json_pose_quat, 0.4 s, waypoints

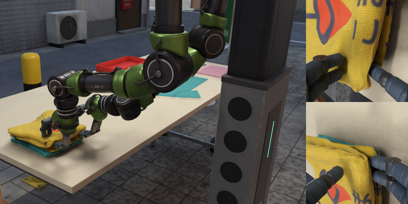R 461 110 64, 64 9 -76, -76 -1 -65, 36, tips 0 -27 146, 12 26 146, -12 27 146. L 460 241 66, 65 -7 -76, -76 -2 -65, 33, tips 0 23 145, 12 -26 147, -12 -26 147. Base. Camera -385 935 603, 51 -78 -35, -83 -56 4
{"right": {"position": [0.461, 0.110, 0.064], "rotation": [0.272, -0.678, 0.648, -0.215], "gripper": 0.036, "thumb": [0.000, -0.027, 0.146], "index": [0.012, 0.026, 0.146], "middle": [-0.012, 0.027, 0.146]}, "left": {"position": [0.460, 0.241, 0.066], "rotation": [0.219, -0.659, 0.667, -0.271], "gripper": 0.033, "thumb": [0.000, 0.023, 0.145], "index": [0.012, -0.026, 0.147], "middle": [-0.012, -0.026, 0.147]}, "base": [0.000, 0.000, 0.000]}

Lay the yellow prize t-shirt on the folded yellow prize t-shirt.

{"right": {"position": [0.445, 0.110, 0.071], "rotation": [0.272, -0.678, 0.649, -0.214], "gripper": 0.046, "thumb": [0.000, -0.031, 0.146], "index": [0.012, 0.031, 0.147], "middle": [-0.012, 0.031, 0.146]}, "left": {"position": [0.443, 0.241, 0.071], "rotation": [0.218, -0.660, 0.667, -0.270], "gripper": 0.052, "thumb": [0.000, 0.037, 0.146], "index": [0.012, -0.031, 0.147], "middle": [-0.012, -0.031, 0.147]}}
